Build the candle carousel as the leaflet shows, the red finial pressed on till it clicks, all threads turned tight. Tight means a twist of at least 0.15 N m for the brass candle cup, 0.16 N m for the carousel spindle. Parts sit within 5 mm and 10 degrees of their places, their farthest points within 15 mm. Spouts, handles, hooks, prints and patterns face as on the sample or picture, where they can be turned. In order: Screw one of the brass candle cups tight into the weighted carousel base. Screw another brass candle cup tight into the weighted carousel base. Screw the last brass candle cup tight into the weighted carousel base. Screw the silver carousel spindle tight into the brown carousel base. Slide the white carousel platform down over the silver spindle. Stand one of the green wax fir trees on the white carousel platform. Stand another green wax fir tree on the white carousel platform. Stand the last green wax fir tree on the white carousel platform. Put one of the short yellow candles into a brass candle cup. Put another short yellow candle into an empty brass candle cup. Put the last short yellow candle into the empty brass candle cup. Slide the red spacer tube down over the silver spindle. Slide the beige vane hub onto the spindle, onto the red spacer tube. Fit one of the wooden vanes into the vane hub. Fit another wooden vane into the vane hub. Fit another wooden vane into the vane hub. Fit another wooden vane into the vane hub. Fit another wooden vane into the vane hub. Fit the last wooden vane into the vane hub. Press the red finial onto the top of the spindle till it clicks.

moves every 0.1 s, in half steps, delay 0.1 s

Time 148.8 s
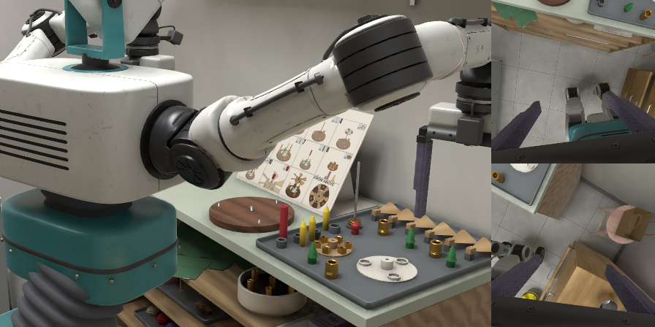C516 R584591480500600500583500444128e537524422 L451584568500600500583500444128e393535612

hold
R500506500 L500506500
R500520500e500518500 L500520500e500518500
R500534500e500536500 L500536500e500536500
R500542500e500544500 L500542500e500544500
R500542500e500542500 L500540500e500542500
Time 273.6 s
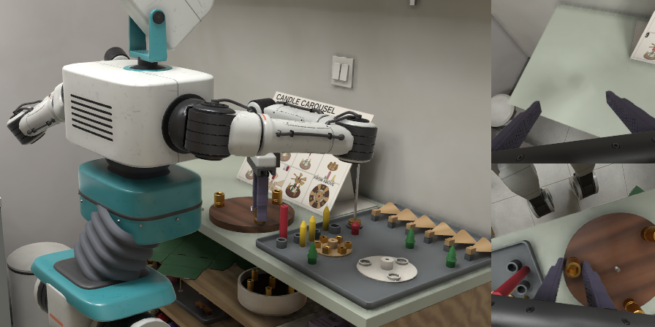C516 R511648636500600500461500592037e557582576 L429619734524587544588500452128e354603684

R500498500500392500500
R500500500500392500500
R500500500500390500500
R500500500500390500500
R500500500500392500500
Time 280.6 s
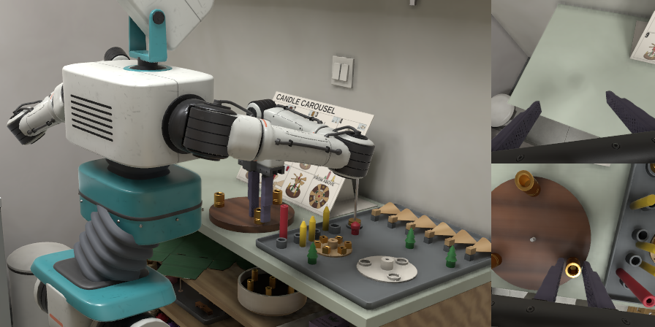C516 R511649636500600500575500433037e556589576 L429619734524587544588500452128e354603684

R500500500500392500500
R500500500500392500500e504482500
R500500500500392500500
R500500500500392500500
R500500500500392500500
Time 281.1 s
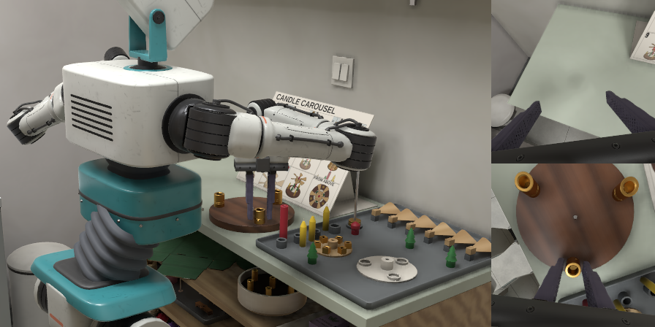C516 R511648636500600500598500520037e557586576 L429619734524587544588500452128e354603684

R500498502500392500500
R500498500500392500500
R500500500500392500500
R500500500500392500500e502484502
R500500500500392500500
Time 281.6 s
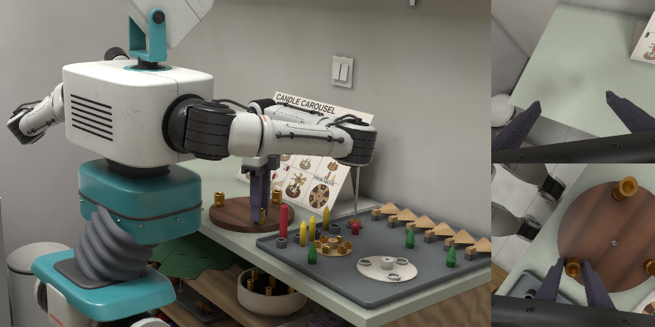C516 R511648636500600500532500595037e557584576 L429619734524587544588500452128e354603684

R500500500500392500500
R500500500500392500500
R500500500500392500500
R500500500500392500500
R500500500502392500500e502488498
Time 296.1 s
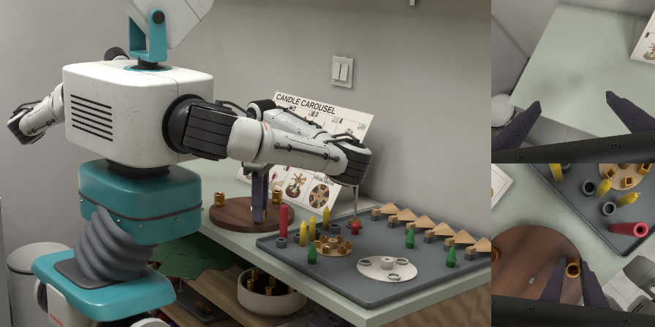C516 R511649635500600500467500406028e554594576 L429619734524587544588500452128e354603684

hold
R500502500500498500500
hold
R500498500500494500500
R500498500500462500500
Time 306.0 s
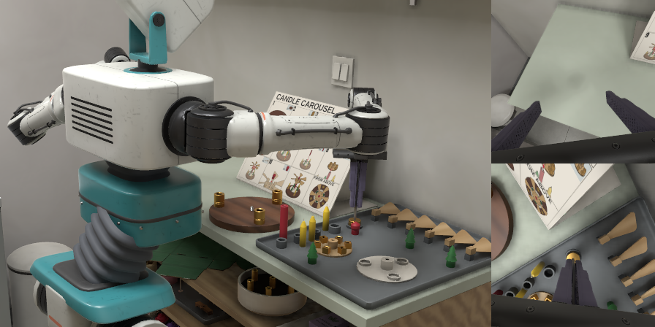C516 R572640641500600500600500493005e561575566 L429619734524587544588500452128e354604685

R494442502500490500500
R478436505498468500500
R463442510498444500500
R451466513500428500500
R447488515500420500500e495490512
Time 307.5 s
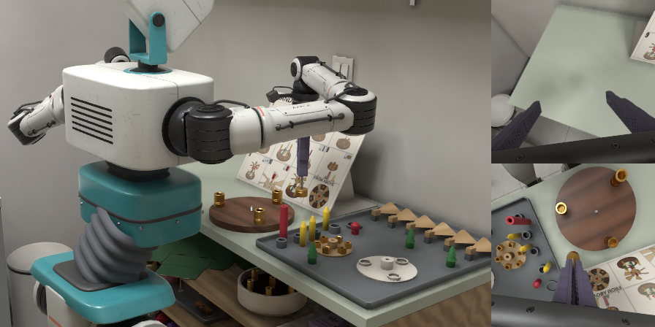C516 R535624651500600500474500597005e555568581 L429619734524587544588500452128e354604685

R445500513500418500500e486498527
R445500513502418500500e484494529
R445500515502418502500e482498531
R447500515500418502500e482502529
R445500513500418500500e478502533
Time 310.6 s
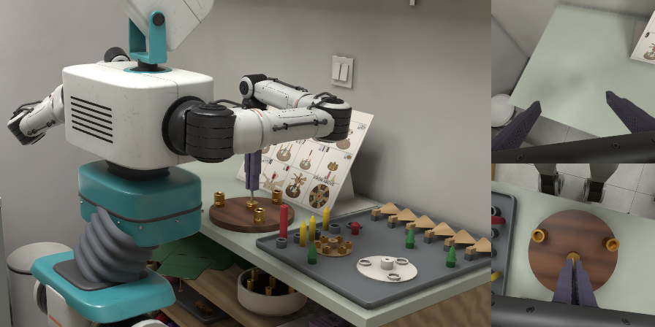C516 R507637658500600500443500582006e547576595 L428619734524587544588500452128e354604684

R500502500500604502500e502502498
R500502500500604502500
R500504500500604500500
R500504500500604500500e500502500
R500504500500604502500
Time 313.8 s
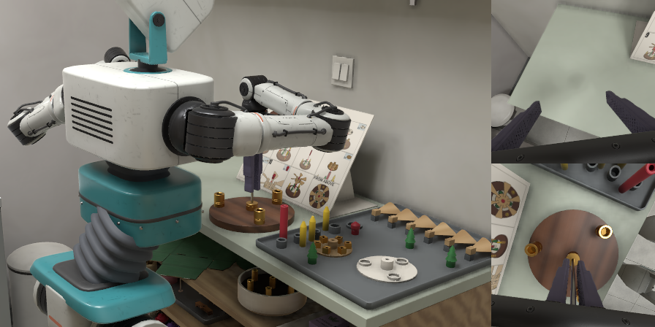C516 R507638658500600500436500423016e546581595 L429619734524587544588500452128e354604685

R500500500500396500500
R500500500500392500500
R500500500500392500500
R500500500500392500500e500488502
R500500500500392500500
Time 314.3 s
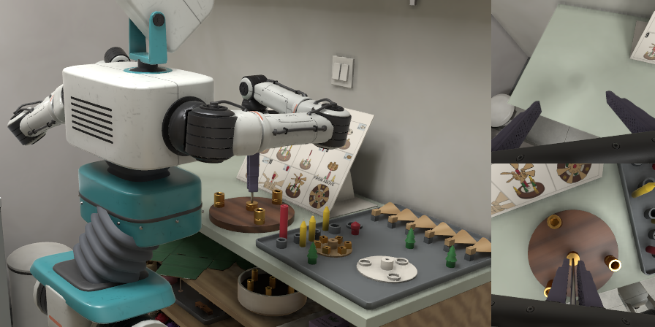C516 R507638658500600500535500406016e546578595 L429619734524587544588500452128e354604685

R500498502500392500500
R500498500500392500500
R500500500500392500500
R500500500500392500500e502492498
R500500500500392498500
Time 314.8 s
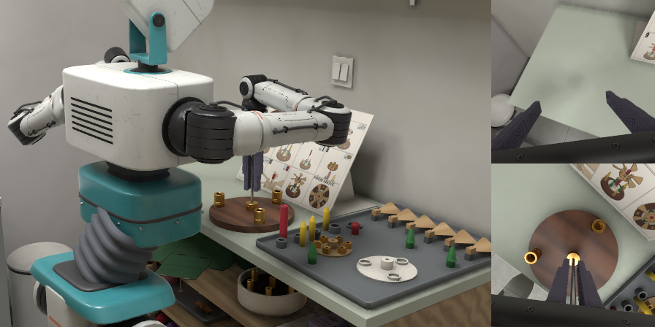C516 R507637658500600500596500473016e546578595 L429619734524587544588500452128e354604685

R500500500500392498500
R500500500500392500500
R500500500500392500500
R500500500500392500500
R500500500500392500500e502492498
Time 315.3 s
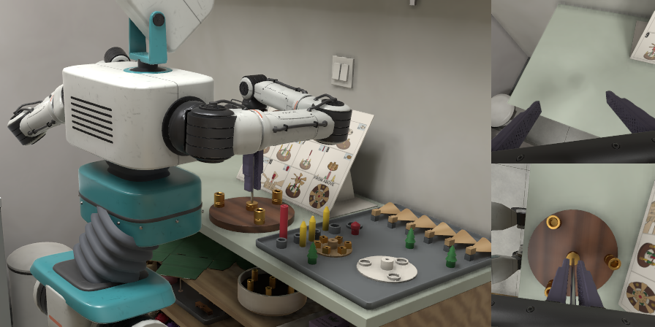C516 R507637658500600500565500576016e546577595 L429619734524587544588500452128e354604684

R500500500500392500500
R500500500500392500500
R500500500500392500500
R500498500500392500500
R500500500500392500500e502492498
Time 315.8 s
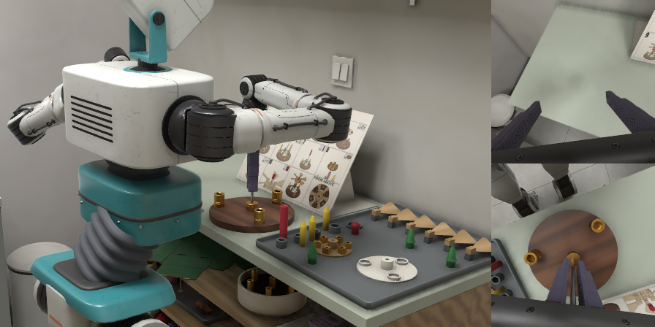C516 R507637658500600500468500595016e547576595 L429619734524587544588500452128e354604684

R500500500500392500500
R502498500500392500500
R500498500502390500500
R500500500502390500500
R500500500500392500500
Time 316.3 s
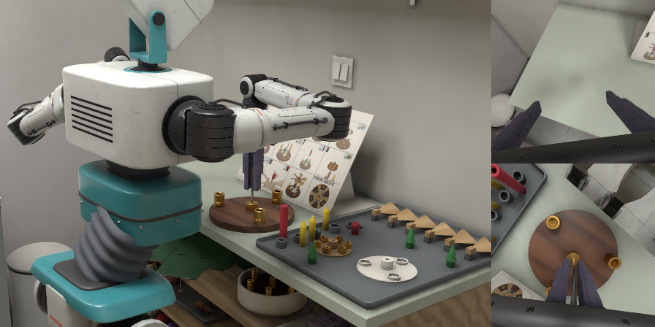C516 R507637658500600500402500519016e547575594 L429619734524587544588500452128e354604684

R500500500500400500500e498492504
R500500500500438500500
hold
R500498500500498500500
R500500500500500500484
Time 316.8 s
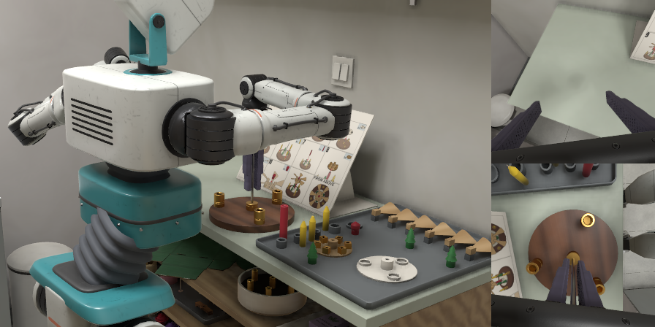C516 R507637658500600500408500462016e547574594 L429619734524587544588500452128e354604685

hold
hold
hold
R500500500500508500500
R500502500500546500500
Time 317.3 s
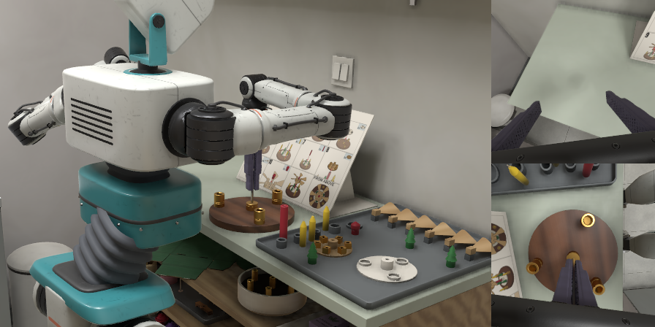C516 R507637658500600500407500464006e547574595 L429619734524587544588500452128e354604685

R500502500500588500500
R500502500500606500500
R500502500500608500500
R500502500500608500500e500498500
R500502500500608500500
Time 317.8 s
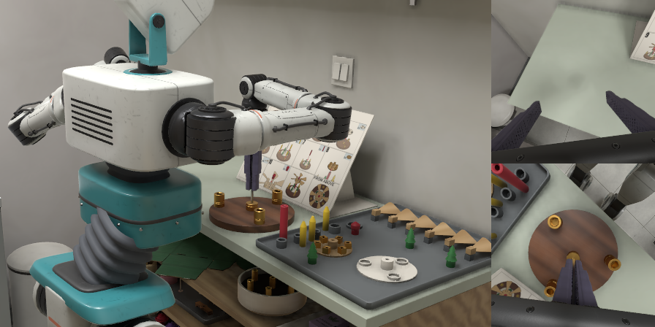C516 R507637658500600500411500546005e547576595 L429619734524587544588500452128e354604685

R500502500500608500500
R500502500500608500500
R500502500500608500500e500500500
R500502500500608500500
R500502500500608500500
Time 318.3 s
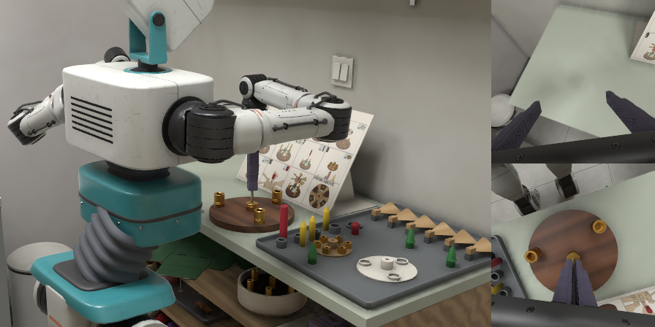C516 R507637658500600500504500600005e547576595 L429619734524586544588500452128e354604684

R500502500500608500500
R500504500500608500500e500504500
R500504500500608500500
R500504500500610500500
R500504500500610500500e500504500
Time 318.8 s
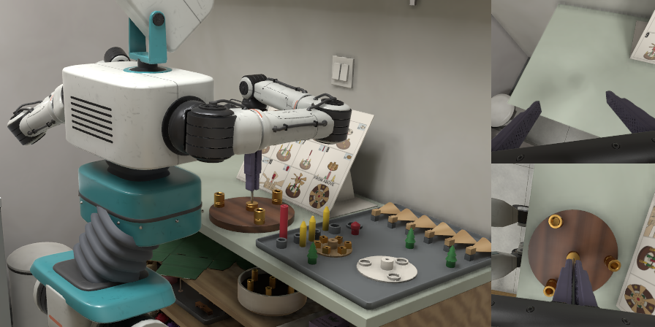C516 R507637658500600500588500547005e546577595 L429619734524587544588500452128e354604684

R500504500500608500500
R500504500500608500500
R500504500500608500500e500502500
R500504500500608500500
R500504500500608500500
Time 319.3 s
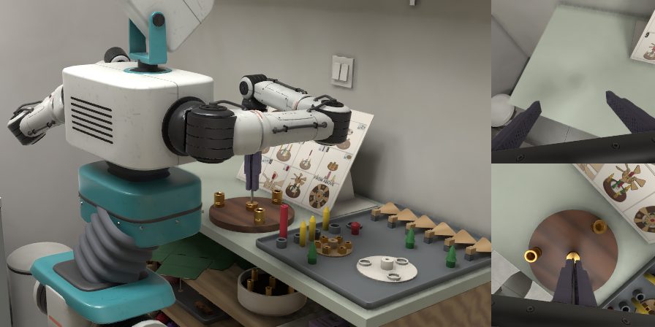C516 R507637658500600500585500447005e546578595 L429619734524587544588500452128e354604685

R500504500500608500500
R500504500500608500500e500500500
R500504500500608500500
R500504500500608500500
R500504500500608500500
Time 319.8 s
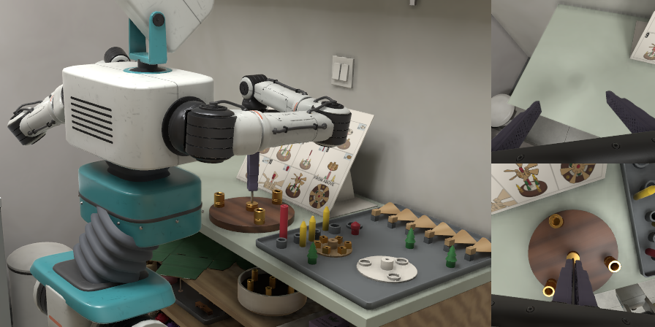C516 R507637658500600500508500400005e546578595 L428619734524586544588500452128e354604685

R500504500500610500500
R500504500500602500500
R500504500500562500500e500500500
R500504500500520500500
hold
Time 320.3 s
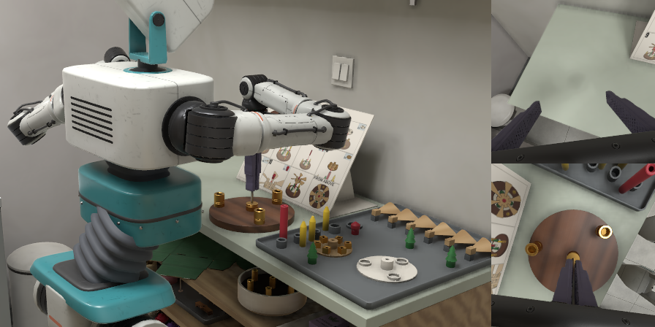C516 R507637658500600500434500425005e546580595 L429619734524587544588500452128e354604684

R500504500500500500500
hold
R500504500500500500510
hold
R500504500500498500500
hold
R500502500500492500500
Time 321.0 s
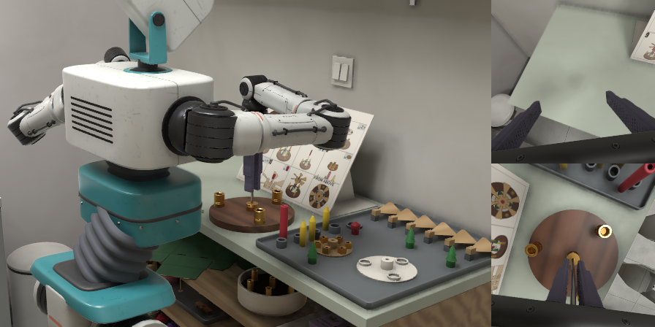C516 R507638658500600500434500425015e546580595 L429619734524587544588500452128e354604684

R500500500500454500500
R500500500500412500500
R500498500500394500500
R500498500500392500500
R500500500500392500500e500490502
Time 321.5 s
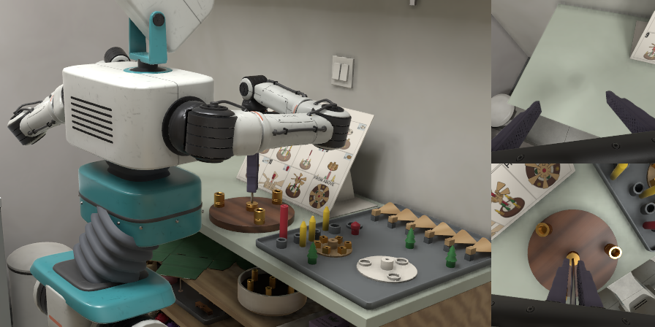C516 R507638658500600500504500400015e546580595 L429619734524587544588500452128e354604684

R500500500500392500500
R500500502500392500500
R500500500500392500500
R500500500500392500500e502492498
R500500500500392500500
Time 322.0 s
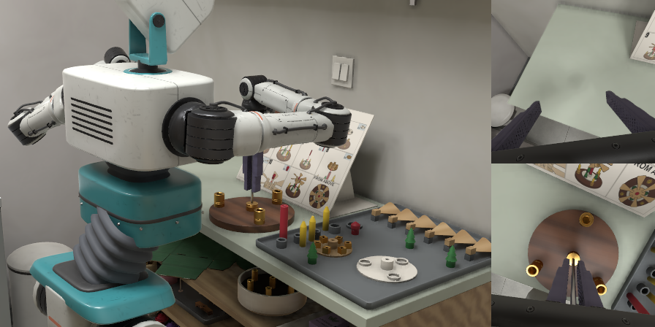C516 R506638658500600500583500444015e546579595 L429619734524587544588500452128e354604685

R500500500500392500500
R500500500500392500500
R500498500500392500500
R500498500500390500500e502490498
R500500500500390500500
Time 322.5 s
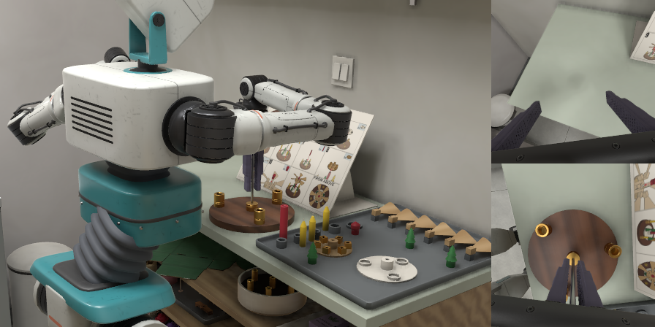C516 R507637658500600500590500543015e546578595 L429619734524587544588500452128e354604685

R500500500500392498500
R500502500500392498500
R500500500500392500500
R500500500500392500500
R500500500500392500500e504492496
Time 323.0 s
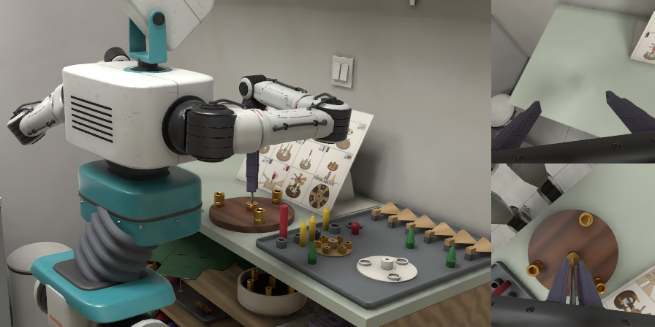C516 R507637658500600500498500600015e546576595 L429619734524587544588500452128e354604684

R500500500500392500500
R500498500500392500500
R500498500500392500500
R500500500500392500500
R500500500500392500500e502494498
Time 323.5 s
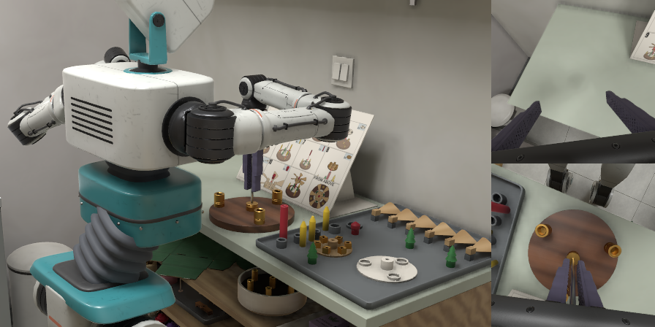C516 R506637658500600500413500549015e547576595 L429619734524587544588500452128e354604685

R500500500500392500500
R500500500500392500500
R500500500500398500500
R500500500500438500500
R500500500500480500500
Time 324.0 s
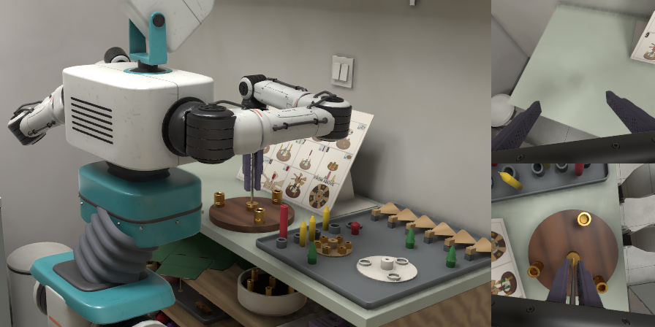C516 R507637658500600500406500465015e547575595 L429619734524587544588500452128e354604685

hold
R500500500500500500485
hold
hold
hold
hold
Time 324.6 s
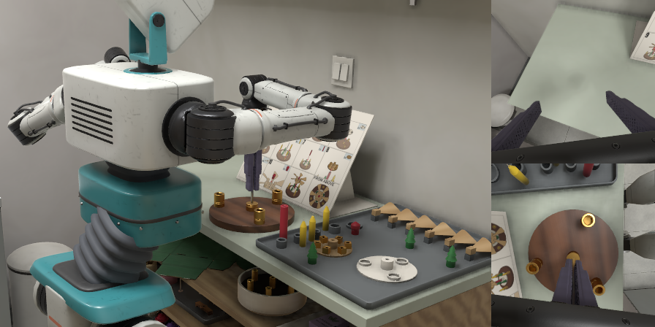C516 R507637658500600500408500462006e547575595 L429619734524587544588500452128e354604685

R500500500500500500500
R500500500500508500500
R500500500500546500500e500496500
R500500500500586500500
R500502500500604500500
R500502500500608500500e500502500
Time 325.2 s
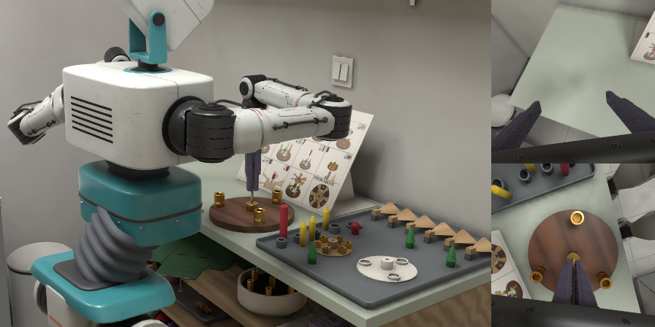C516 R507637658500600500400500495006e547575595 L429619734524587544588500452128e354604684

R500502500500608500500
R500502500500608500500
R500502500500610500500e500502500
R500502500500610500500
R500502500500608500500
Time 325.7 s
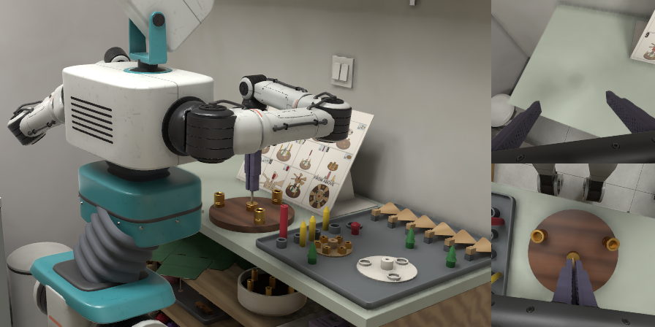C516 R507637658500600500445500584006e547576595 L429619734524587544588500452128e354604685

R500502500500608500500e500500500
R500502500500608500500
R500502500500608500500
R500502500500608500500
R500502500500608500500e500502500
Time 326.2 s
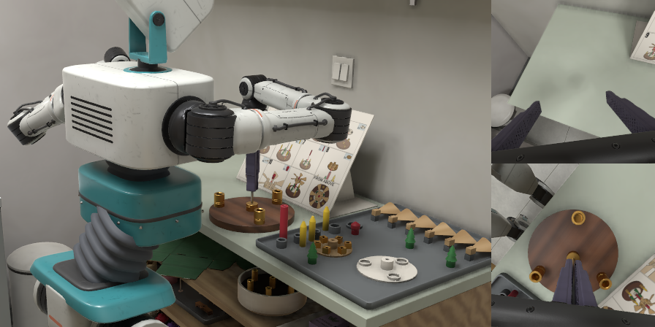C516 R507637658500600500553500585006e546577595 L429619734524587544588500452128e354604684

R500502500500608500500
R500502500500608500500
R500502500500610500500e500504500
R500502500500610500500
R500504500500608500500
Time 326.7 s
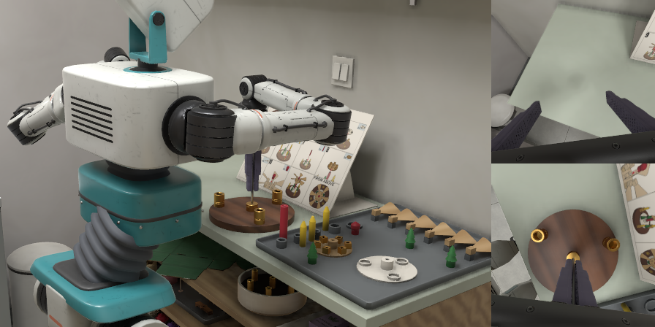C516 R507637658500600500600500497006e546578595 L429619734524587544588500452128e354604684

R500504500500608500500e500502500
R500504500500608500500
R500504500500608500500
R500504500500608500500
R500504500500608500500e500502500
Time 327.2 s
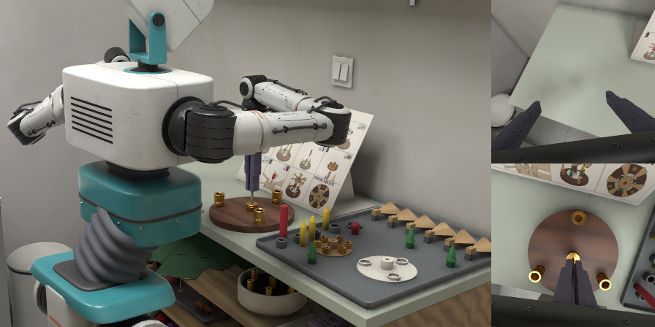C516 R507637658500600500557500418006e546578595 L428619734524587544588500452128e354604685

R500504500500608500500
R500504500500608500500
R500504500500608500500
R500504500500602500500
R500504500500562500500
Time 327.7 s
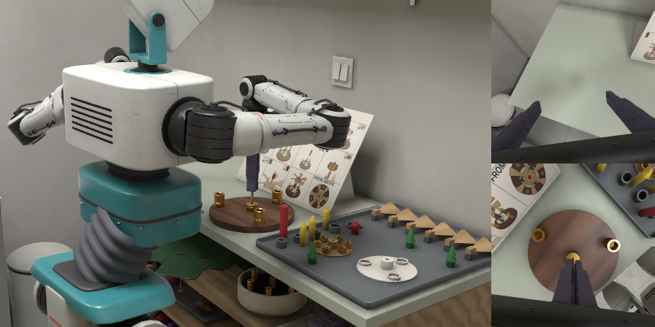C516 R507637658500600500449500414006e546581595 L428619734524587544588500452128e354604685

R500504500500520500500
R500504500500504500500
hold
hold
R500504500500498500510
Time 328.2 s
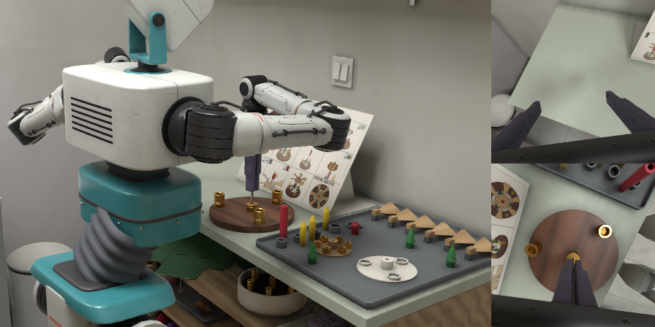C516 R507637658500600500434500425006e546581595 L429619734524587544588500452128e354604685

hold
hold
hold
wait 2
R500500500500492500500e502494498
R500500500500456500500e500490502
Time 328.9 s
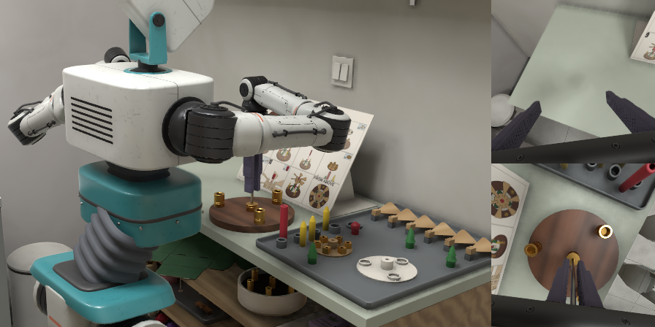C516 R506638658500600500435500424016e546581595 L429619734524587544588500452128e354604685

R500498500500418500500
R500498500500402500500
R500498500500398500500
R500500500500398500500e502490498
R500500502500398500500
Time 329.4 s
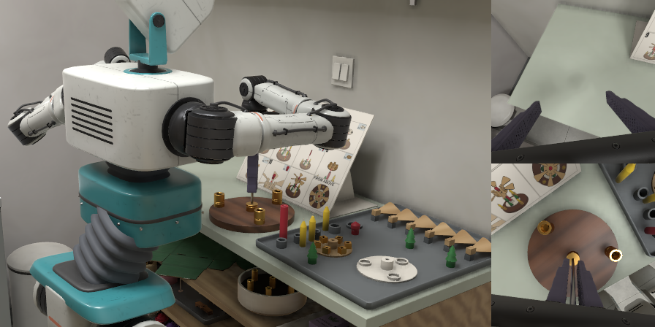C516 R507638658500600500510500401016e546579595 L429619734524587544588500452128e354604685

R500500500500398500500
R500502500500398500500
R500500500500398500500
R500500500500398500500
R500500500500398500500e500488502
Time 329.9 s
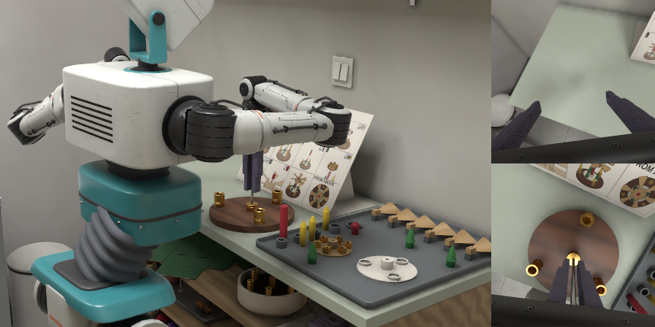C516 R506638658500600500588500453016e546578595 L429619734524587544588500452128e354604684

R502500500500400498500
R500498500500400500500
R500498500500398500500
R500500500500398500500
R500500500500398500500
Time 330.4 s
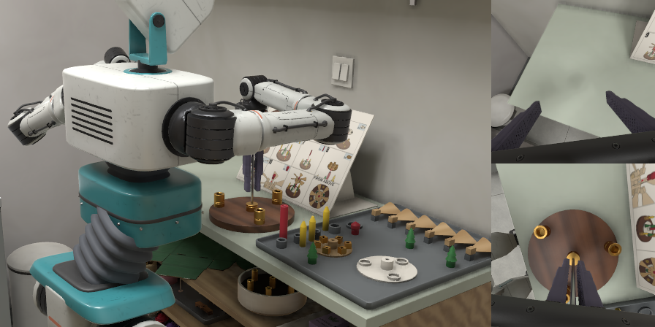C516 R507638658500600500588500547016e546577595 L429619734524587544588500452128e354604685

R500500500500398500500e502492498
R500500500500398500500
R500498500500398500500
R500500500500398500500
R500500500500398500500
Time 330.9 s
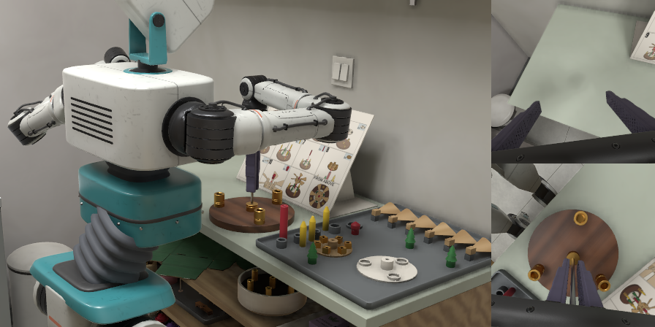C516 R507637658500600500510500599016e546576595 L429619734524587544588500452128e354604685

R500500500500406500500e500494500
R500500500502442500500
R500500500502480500500
R500500500
R500500500500500500485
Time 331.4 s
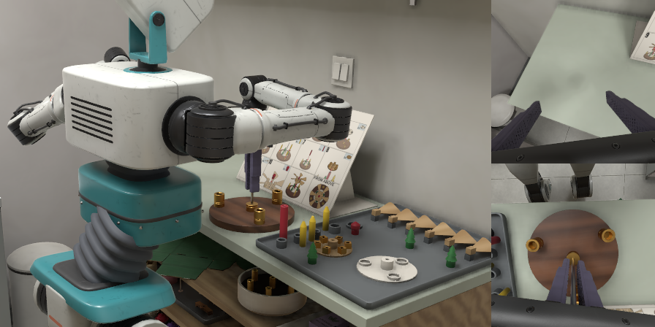C516 R507638658500600500456500590016e547576594 L429619734524587544588500452128e354604684

hold
hold
hold
hold
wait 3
R500500500500508500500
